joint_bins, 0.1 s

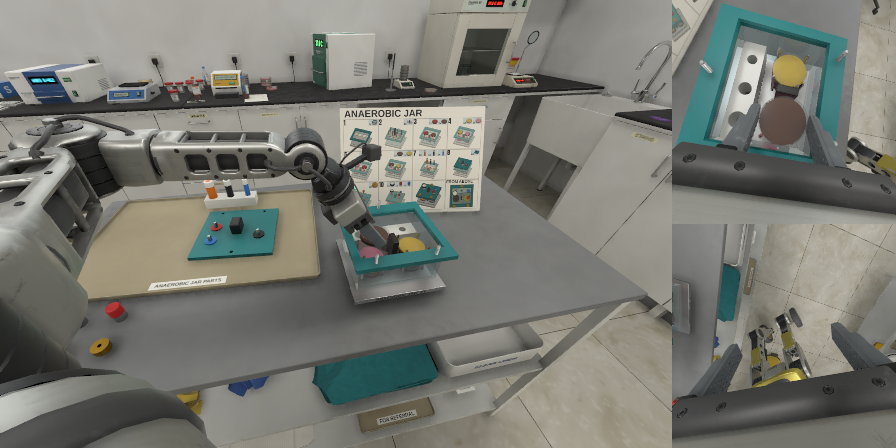R joints 140 57 -101 108 -53 111 -107, 330 -249 360, 0 0 -100, -29 -96 0, 110. L joints 88 62 -92 113 -94 51 3, 485 173 131, 39 -44 -81, -75 -66 0, 57. Torso joints 417. Base. Camera 114 43 452, 68 39 -62, 50 -86 0

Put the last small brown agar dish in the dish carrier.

128 128 128 128 128 128 128 255 124 129 126 128 125 124 128 125 128 128 128 128
